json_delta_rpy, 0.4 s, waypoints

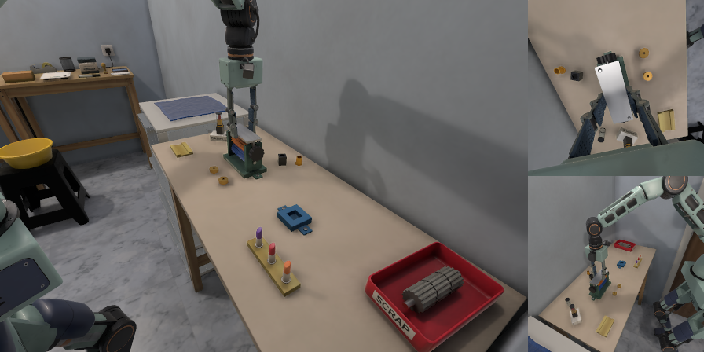R 598 10 120, 0 0 -100, -93 37 0, 45. Base. Camera 94 -440 388, 68 50 -54, 60 -80 1

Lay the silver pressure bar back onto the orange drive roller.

{"arm": {"position": {"x": 0.2, "y": 0.6, "z": -9.9}, "grip": 0.26}, "base": {"forward": 0.0, "left": 0.1, "turn_left": 0.0}}
